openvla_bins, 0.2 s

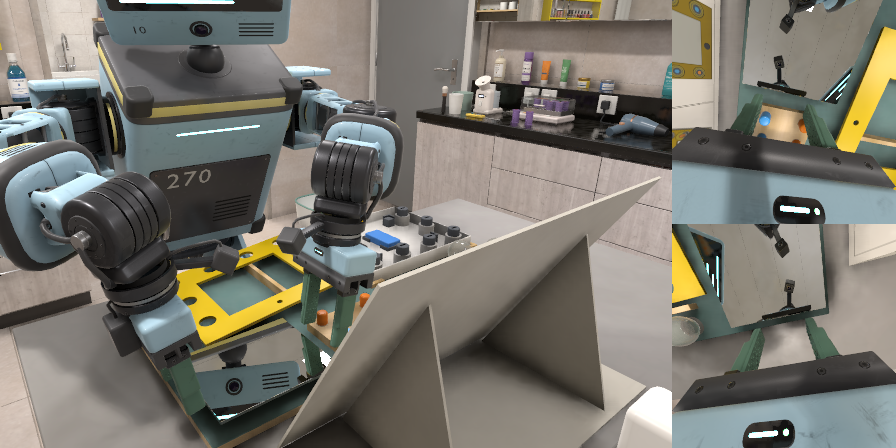R -173 178 555, 13 88 46, 61 29 -74, 58. L -17 135 665, -13 96 26, -61 -29 74, 57. Base. Camera 420, 0 -93 -37

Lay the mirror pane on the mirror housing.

129 136 130 128 128 128 135 127 137 129 126 130 129 133 128 128 128
